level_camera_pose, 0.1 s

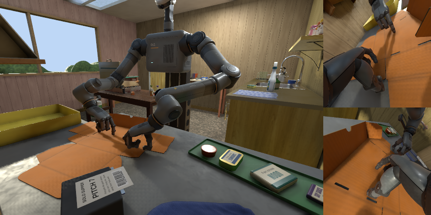R -284 321 682, 0 100 -1, 90 -1 -44, 46, tips 19 4 123, 27 89 125, 6 44 75, -13 41 66. L -98 324 526, -13 99 2, 99 13 -3, 27, tips 18 -17 107, 27 -76 109, 6 -44 75, -13 -40 66. Base. Camera 339, 0 27 96, 100 -1 0
R429580420500600499590499456046t500500500i500500500m500500500r500500500 L475581382487599502599513497027t500500500i500500500m500500500r500500500 B500500500

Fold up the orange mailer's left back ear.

R429585421500600499590500456050t498499500i500504500 L475587381487599501599513498027t499500500i501500500m500499500
